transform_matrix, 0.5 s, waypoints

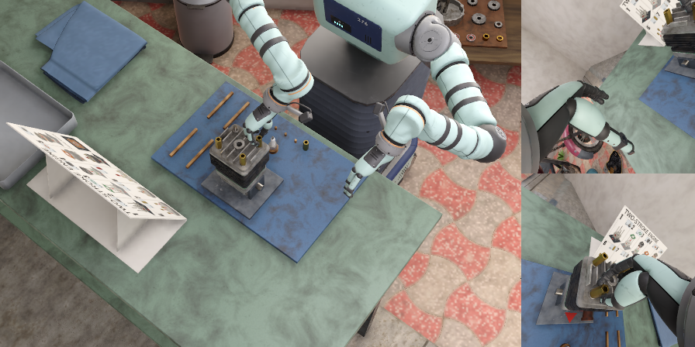R 576 34 241, -1 1 -100, 87 -50 -2, 1, tips 4 29 104, 22 47 105, 5 38 58. L 540 307 286, 0 0 -100, -98 18 0, 81, tips 13 7 104, 17 -86 105, 3 -86 105. Base. Camera 1276 623 1719, -37 -31 -87, -62 79 -2
right matrix: 0.500 0.866 -0.012 0.576 0.866 -0.499 0.015 0.034 0.007 -0.017 -1.000 0.241; gripper: 0.001; thumb: 0.004 0.029 0.104; index: 0.022 0.047 0.105; middle: 0.005 0.038 0.058
left matrix: -0.181 -0.983 -0.001 0.540 -0.983 0.181 -0.002 0.307 0.002 0.001 -1.000 0.286; gripper: 0.081; thumb: 0.013 0.007 0.104; index: 0.017 -0.086 0.105; middle: 0.003 -0.086 0.105
base: 0.000 0.000 0.000

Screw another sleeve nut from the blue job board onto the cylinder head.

right matrix: 0.500 0.866 -0.011 0.576 0.866 -0.499 0.015 0.033 0.007 -0.017 -1.000 0.241; gripper: 0.006; thumb: 0.006 0.027 0.104; index: 0.021 0.050 0.105
left matrix: -0.185 -0.983 0.001 0.539 -0.983 0.185 -0.003 0.307 0.003 -0.002 -1.000 0.286; gripper: 0.080; thumb: 0.013 0.008 0.104
base: 0.000 0.001 0.001
